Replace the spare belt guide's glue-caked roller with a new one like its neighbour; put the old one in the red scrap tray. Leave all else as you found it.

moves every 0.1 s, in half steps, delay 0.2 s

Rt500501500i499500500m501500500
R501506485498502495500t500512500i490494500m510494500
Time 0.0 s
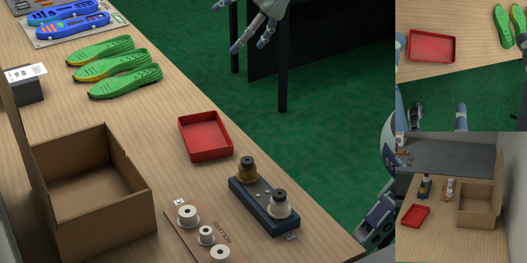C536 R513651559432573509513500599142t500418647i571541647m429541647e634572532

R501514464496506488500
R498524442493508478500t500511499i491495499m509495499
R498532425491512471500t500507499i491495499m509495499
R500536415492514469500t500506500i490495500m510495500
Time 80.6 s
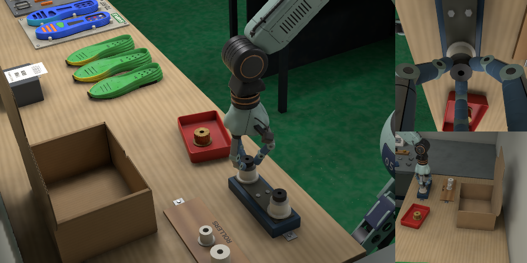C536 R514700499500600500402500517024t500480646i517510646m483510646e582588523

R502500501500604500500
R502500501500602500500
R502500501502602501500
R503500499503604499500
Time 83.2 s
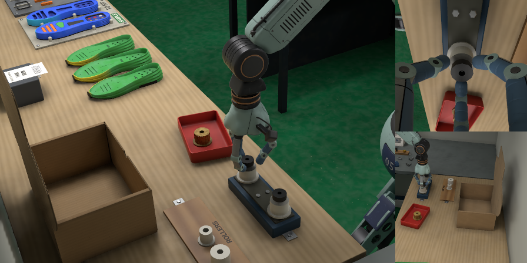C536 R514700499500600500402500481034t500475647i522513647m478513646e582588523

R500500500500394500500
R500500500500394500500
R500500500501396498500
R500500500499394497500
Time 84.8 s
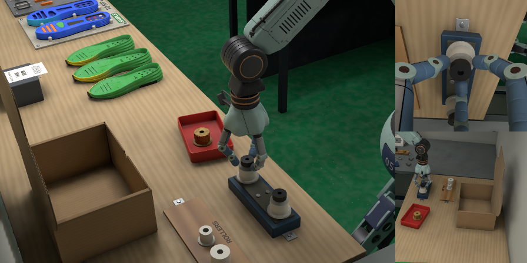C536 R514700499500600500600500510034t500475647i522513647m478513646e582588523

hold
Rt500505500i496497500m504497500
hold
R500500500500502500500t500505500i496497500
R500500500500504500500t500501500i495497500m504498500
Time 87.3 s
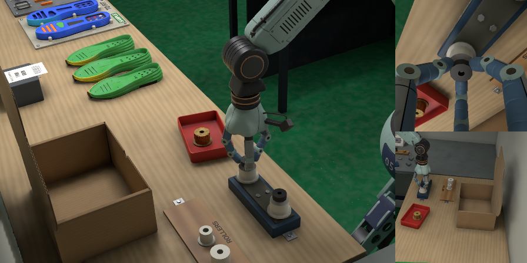C536 R514700498500600500407500463024t500480646i517510646m483511646e582588523

R502500501500604500500
R502500501500604500500
R502500501502604501500
R502500501502604501500
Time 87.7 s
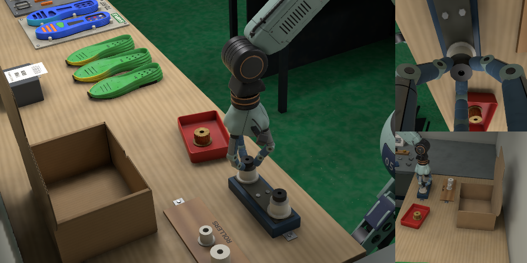C536 R514700499500600500405500531024t500480646i518510647m483511646e582588523

R502500501500604500500i486493493
R500500500500604500500
R500500500502604501500
R502500501502598501500
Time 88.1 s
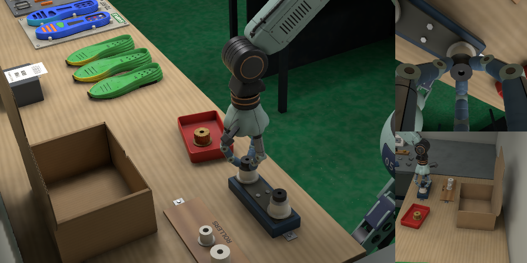C536 R514700499500600500456500590024t500480646i518510647m483511646e582588523

R502500501500560500500
R502500501500522500500i486493493m511491493
R502500501500504500500
hold
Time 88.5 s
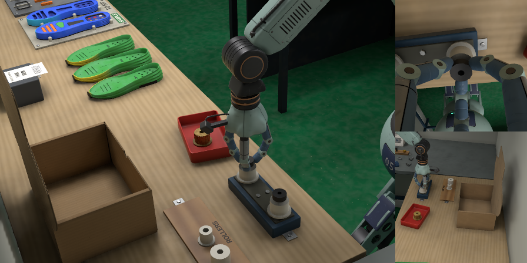C536 R514700499500600500520500598024t500480647i518510646m483510646e582588523

Rt500508497i489495495m509493496
Rt500503499i496498499m503498499
R500498500500494500500t500499500i501501500m499501500
R500500500500478500500t500497500i503502500m497502500
R500500500500458500500t500496500i504502500m497502500
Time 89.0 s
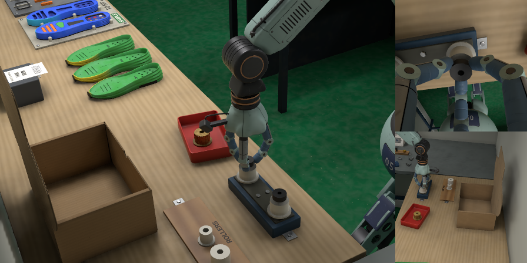C536 R514700499500600500521500598025t500479647i518510647m483510646e582588523

R500500500500430500500i503501500
R500500500500406500500i502501500
R500500500498396499500
R500500500498392499500m499500500
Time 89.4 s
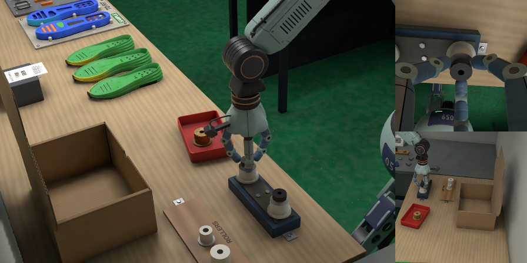C536 R514700499500600500488500599032t500475647i521512647m480512646e582588523

R500500500500394500500
R500500500500394500500
R500500500500394500500
R500500500498394499500
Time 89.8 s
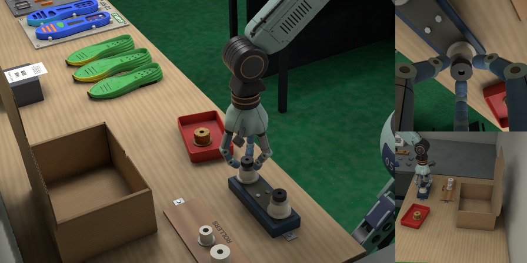C536 R514700499500600500415500552034t500475647i522512647m479512646e582588523

R500500500498392499500
R500500500500394500500
R500500500500394500500
R500500500500392500500
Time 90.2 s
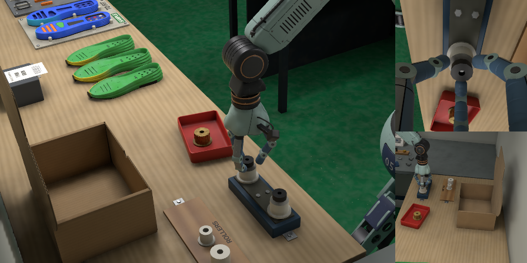C536 R514700499500600499401500484034t500475647i522513647m479512646e582588523

R500500500500392500500
R500500500500394500500
R500500500500394500500
R500500500500394500500
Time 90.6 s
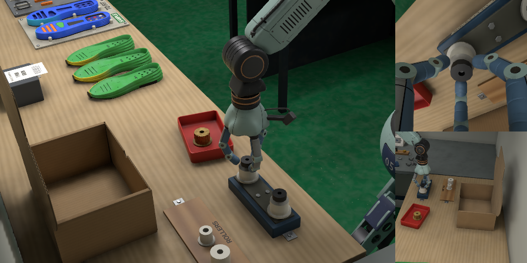C536 R514700499500600500453500412034t500475647i522513647m479512646e582588523

R500500500501394498500
R500500500501392498500
R500500500498392499500
R500500500498392499500
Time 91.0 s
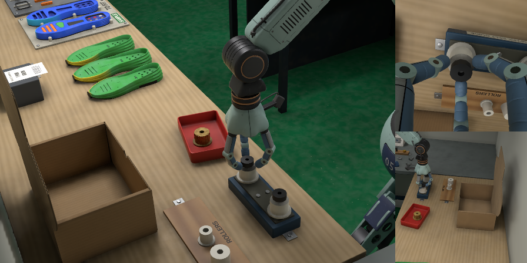C536 R514700499500600500531500405034t500475647i522513647m479512646e582588523

R500500500500394500500
R500500500500394500500
R500500500498394499500
R500500500498402499500
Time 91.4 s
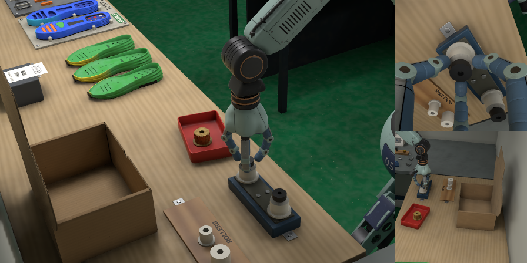C536 R514700499500600500591500458034t500475647i522513647m479512646e582588523

R500500500500438500500
hold
hold
hold
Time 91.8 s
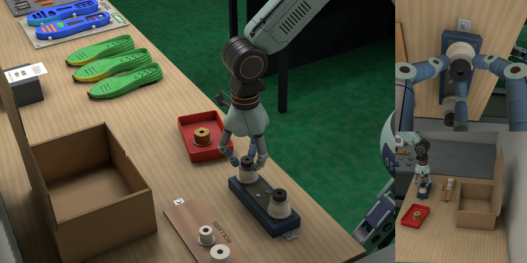C536 R514700499500600500599500513034t500475647i522513647m479512646e582588523

Rt500506500i495497500m504498500
hold
R500500500500502500500t500506500
R500500500500504500500t500501499i495497500
R502500501500508500500t500507497i494496497m506497497
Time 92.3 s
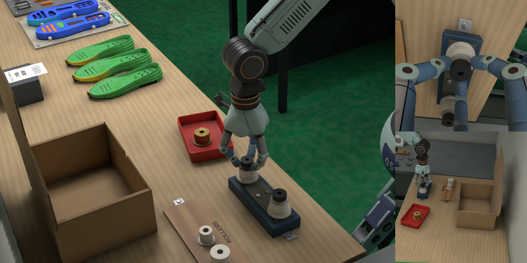C536 R514700499500600500599500514028t500478648i519511647m481511647e582588523

R502500501500514500500t500512495i488493493m512493494
R500500500500530500500
R500500500500550500500i489495494
R500500500500574500500m510492495
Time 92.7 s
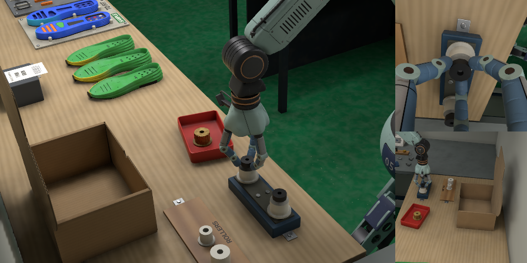C536 R514700499500600500600500505025t500479647i517509646m482511646e582588523

R502500501500592500500i488495495
R502500501502600501500t500511495i487494494m511491494
R500500500502602501500t500513494i486493493m513490493
R500500500500602500500t500514494i485492492m514489492
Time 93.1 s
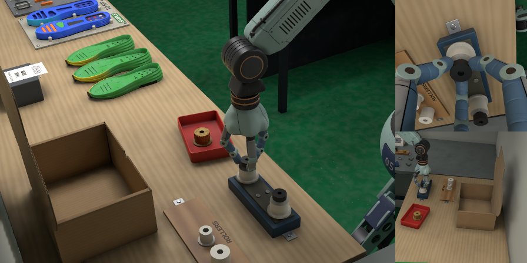C536 R514700499500600500590500456025t500480647i517510646m482511646e582588523

R500498500500602500500i484492492m515489492
R500498500500602500500
R500500500500602500500
R500500500500602500500
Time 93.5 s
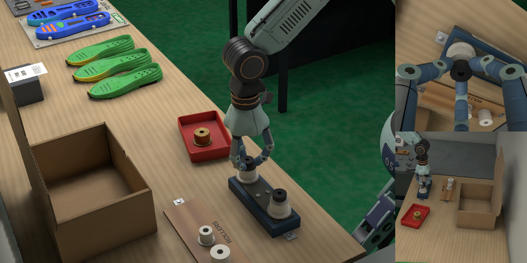C536 R514700499500600500524500403024t500480647i517510646m483511646e582588523

R500498500502600501500
R500498500502602501500
R500500500500602500500
R502500501500602500500
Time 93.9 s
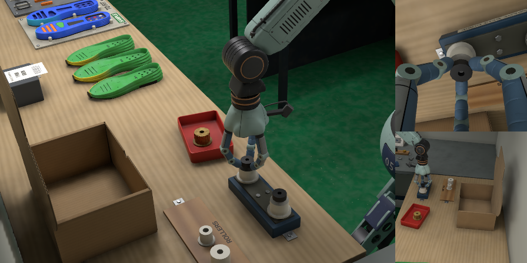C536 R514700499500600500457500410024t500480647i517510646m483511646e582588523

R502498501500602500500
R500500500500602500500
R500500500500602500500
R500498500500604500500
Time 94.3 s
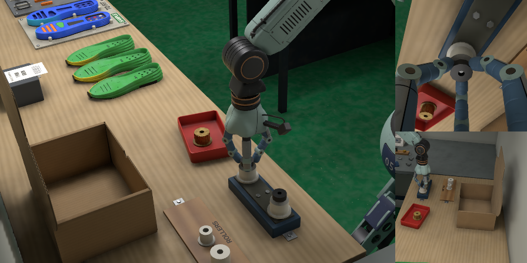C536 R514700498500600500403500474024t500481647i517510646m483511646e582588523

R502500501500600500500
R502500501502588501500
R502498501502574501500i483491491m514488492
R502498501500558500500
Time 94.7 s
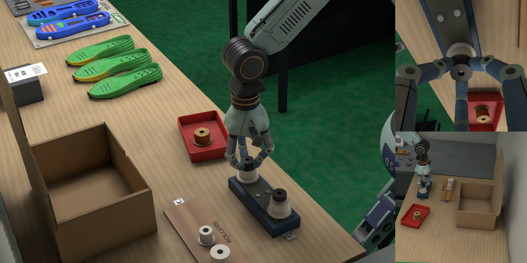C536 R514700498500600500412500548024t500481647i517510646m483511646e582588523

R502500501500546500500
R502500501500536500500
R502498501500530500500
R502498501500526500500
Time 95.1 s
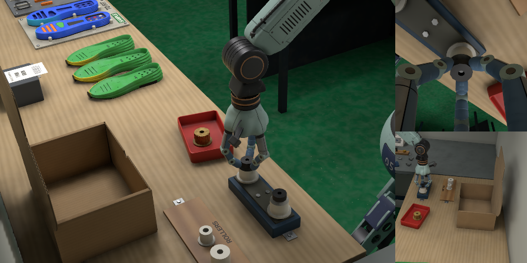C536 R514700498500600500439500579024t500481647i518510646m483511646e582588523

R502500501500522500500i482493491m512487492
R500500500500520500500
R500498500500520500500
R500498500500518500500i481495491m511486492
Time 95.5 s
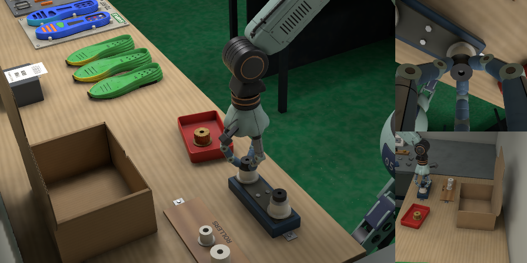C536 R514700499500600500455500589024t500480647i518509646m484512646e582588523

R500500500500518500500
R502500501500518500500
R502498501500514500500
R500498500500508500500
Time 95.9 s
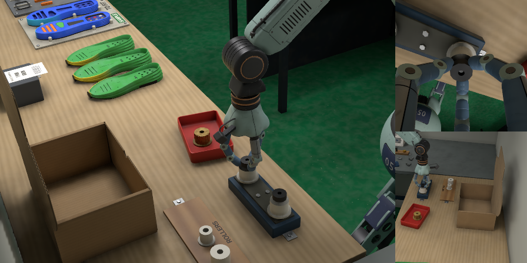C536 R514700498500600500468500595024t500481647i518508646m484512646e582588523

Ri480496491m510485492
hold
hold
hold
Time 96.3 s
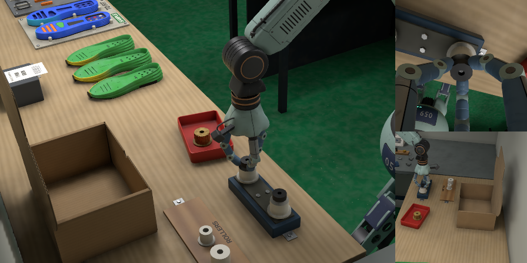C536 R514700498500600500472500596023t500481647i518508646m484511646e582588523

Ri479497491m510484492
R502498501
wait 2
R502498501501508498500t501516492i475495488m514483490
R502498501501512498500t501517492i474495487m515483489
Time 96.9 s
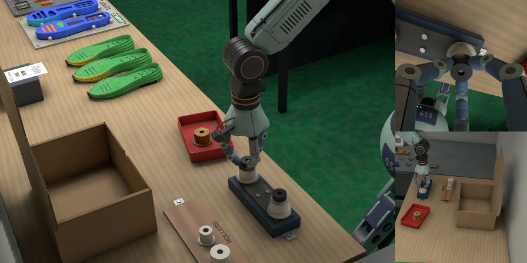C536 R514700498500600500472500596023t500481647i518509646m483510646e582588523

R502498501500512500500t501517491
R502498501500514500500
R502498501500514500500
R502498501500514500500
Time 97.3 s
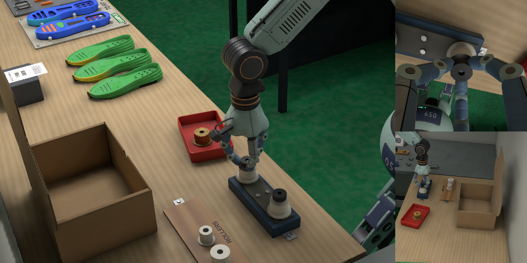C536 R514700498500600500477500597023t500481647i518509646m483510646e582588523

R502498501500514500500
R501498503500514500500
R501498503500514500500t501517492i473496486m515482489
R502498501500514500500
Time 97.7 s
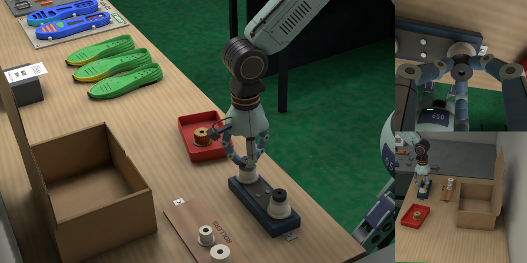C536 R514700498500600500487500599023t500481646i518509646m483510646e582588523

R502498501500514500500
R502498501500514500500
R502498501500514500500
R501498503500514500500
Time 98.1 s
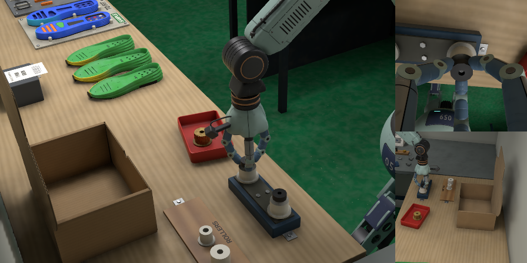C536 R514700498500600500496500600023t500481646i518509646m484510646e582588523

R501498503500514500500
R502498501500514500500
R500498500501514498500
R502498501501516498500
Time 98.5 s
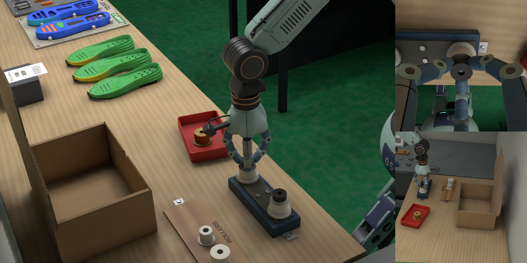C536 R514700498500600499505501600023t500481647i518509646m484510646e582588523

R502498501502516501500
R501498503502514501500t501517491i472498486m514480488
R501498503500514500500
R501498503500514500500
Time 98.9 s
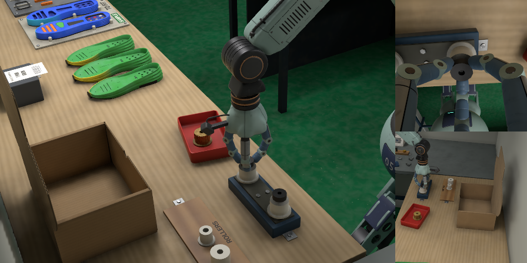C536 R514700498500600500514500599023t500481647i519508646m484511646e582588523

R501498503500516500500
R502498501500516500500t501518492i471500486m513478489
R502498501500514500500
R504498501500514500500t501517492m513477488
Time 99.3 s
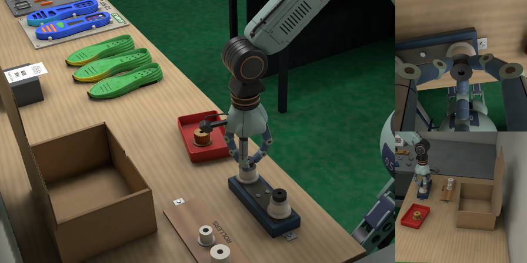C536 R514700498500600500524500597023t500480646i518508646m484512646e582588523

hold
Rt501517492m513476487
Rt501518491i480492488
Rt501518491i482490489
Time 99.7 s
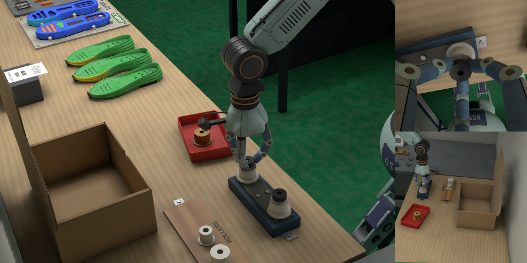C536 R514700499500600500530500596023t500480647i512514645m484512646e582588523

Rt501515493i492491495m513486491
Rt500505499i498496499m506500499
R501498498t500499500i501500500m500504501
Rt500496500i503501500m498505501
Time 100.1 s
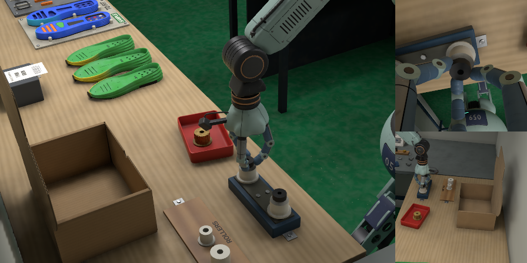C536 R514700499500600500530500595024t500479647i507519644m482505645e582588523

Rt500495500i504501500m497506500
Rt500483499i520504501m486513500
Rt500481499i530505501m483513500
Ri524503502
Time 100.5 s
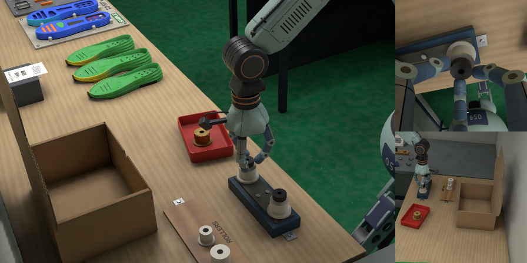C536 R514700499500600500530500595036t500472647i513520644m478512646e582588523

Rt500493500i513501501m492505500
Ri504499501
hold
hold
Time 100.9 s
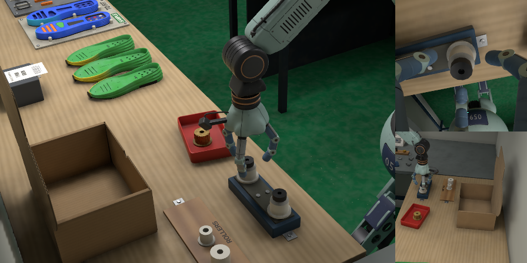C536 R514700499500600500530500595070t500457647i537522646m464522646e582588523

R500494500i501499500
R500474500
R499456502499502502500
R500454504495502513500
R502458507492500523500
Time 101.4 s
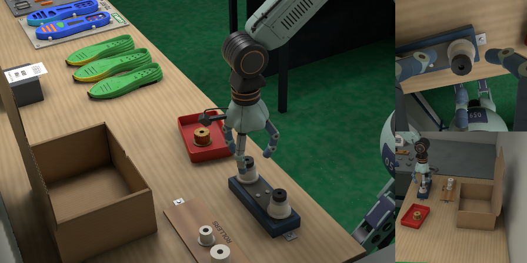C536 R514696499500600500531500595070t500457647i537521646m464522646e583587524

R502464511491502531500
R500468513490504533500
R498468516489504534500
R497470518489504534500
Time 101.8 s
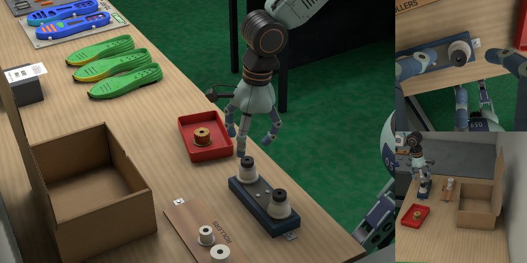C536 R514686501478597493531514594070t500457647i537521646m463522646e597579529

R497474520490504533500
R495474524492504533500
R494474528491506535500
R496474528491506535500
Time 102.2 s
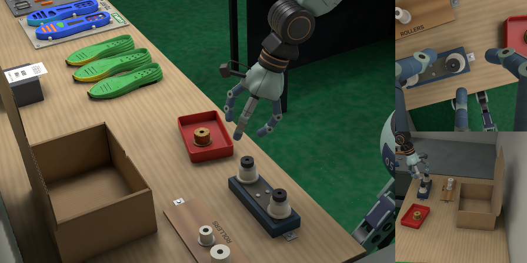C536 R512680504457589487529527592070t500457647i537521646m463522646e607576533

R496478528493506531500
R494480528493506530500
R494484523495504524500
R496490518498504516500
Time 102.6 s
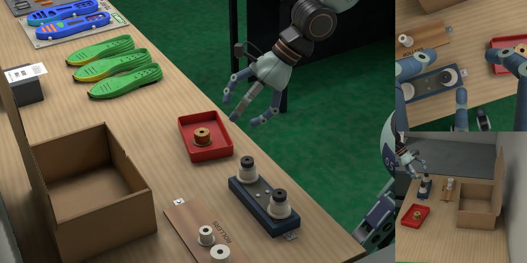C536 R510674511433572484524541588070t500457647i537521646m463522646e618573536

R497494509499502508500
hold
hold
hold
